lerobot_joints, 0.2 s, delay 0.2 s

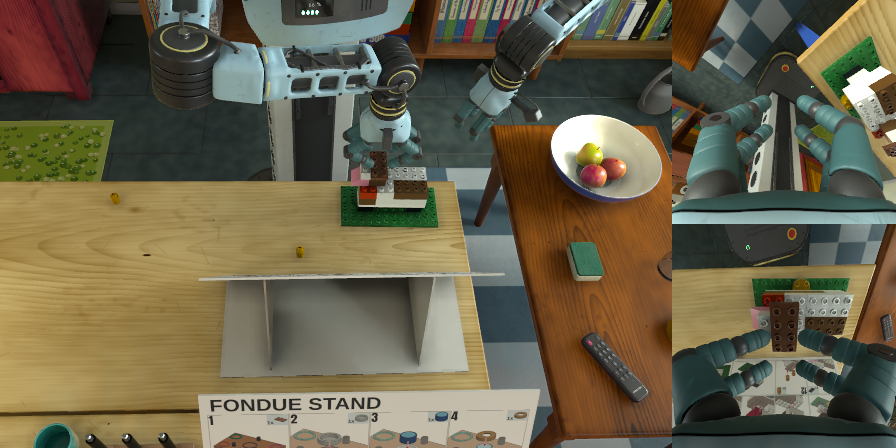R joints 97 13 -98 107 95 -82 16, 356 31 152, 0 0 -100, 22 98 0, 23, tips 19 -20 109, 19 20 108, -19 20 109, -19 -20 109. L joints 88 80 -93 138 -82 87 1, 296 236 146, -18 -11 -98, 55 -83 0, 26, tips 19 21 131, 19 -21 131, -19 -21 131, -19 21 131. Torso joints 656. Base. Camera 1024 -238 1001, -54 16 -83, 23 97 4
{"right_j1.pos": 97.3, "right_j2.pos": 13.2, "right_j3.pos": -98.3, "right_j4.pos": 107.1, "right_j5.pos": 94.7, "right_j6.pos": -81.8, "right_j7.pos": 15.6, "right_grip.pos": 21, "right_thumb_x.pos": 18.6, "right_thumb_y.pos": -19.6, "right_thumb_z.pos": 108.6, "right_index_x.pos": 18.6, "right_index_y.pos": 20.0, "right_index_z.pos": 108.5, "right_middle_x.pos": -18.6, "right_middle_y.pos": 19.6, "right_middle_z.pos": 108.8, "right_ring_x.pos": -18.6, "right_ring_y.pos": -19.9, "right_ring_z.pos": 108.8, "left_j1.pos": 87.8, "left_j2.pos": 80.0, "left_j3.pos": -92.7, "left_j4.pos": 137.5, "left_j5.pos": -81.9, "left_j6.pos": 87.0, "left_j7.pos": 0.7, "left_grip.pos": 23, "left_thumb_x.pos": 19.0, "left_thumb_y.pos": 21.0, "left_thumb_z.pos": 131.0, "left_index_x.pos": 18.6, "left_index_y.pos": -20.8, "left_index_z.pos": 130.9, "left_middle_x.pos": -18.6, "left_middle_y.pos": -20.8, "left_middle_z.pos": 130.8, "left_ring_x.pos": -18.6, "left_ring_y.pos": 20.5, "left_ring_z.pos": 130.8, "t1.pos": 656.3, "forward.pos": 0.0, "left.pos": 0.0, "turn_left.pos": 0.0}

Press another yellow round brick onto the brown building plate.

{"right_j1.pos": 98.4, "right_j2.pos": 13.4, "right_j3.pos": -96.6, "right_j4.pos": 107.0, "right_j5.pos": 96.4, "right_j6.pos": -83.4, "right_j7.pos": 15.4, "right_grip.pos": 21, "right_thumb_x.pos": 18.6, "right_thumb_y.pos": -19.7, "right_thumb_z.pos": 108.6, "right_index_x.pos": 18.6, "right_index_y.pos": 19.4, "right_index_z.pos": 108.3, "right_middle_x.pos": -18.6, "right_middle_y.pos": 19.2, "right_middle_z.pos": 108.7, "right_ring_x.pos": -18.6, "right_ring_y.pos": -20.0, "right_ring_z.pos": 108.7, "left_j1.pos": 87.8, "left_j2.pos": 80.0, "left_j3.pos": -92.7, "left_j4.pos": 137.5, "left_j5.pos": -81.9, "left_j6.pos": 86.9, "left_j7.pos": 0.7, "left_grip.pos": 23, "left_thumb_x.pos": 19.0, "left_thumb_y.pos": 21.2, "left_thumb_z.pos": 131.0, "left_index_x.pos": 18.6, "left_index_y.pos": -21.2, "left_index_z.pos": 130.9, "left_middle_x.pos": -18.6, "left_middle_y.pos": -21.1, "left_middle_z.pos": 130.8, "left_ring_x.pos": -18.6, "left_ring_y.pos": 20.9, "left_ring_z.pos": 130.9, "t1.pos": 656.3, "forward.pos": 0.0, "left.pos": 0.0, "turn_left.pos": 0.0}
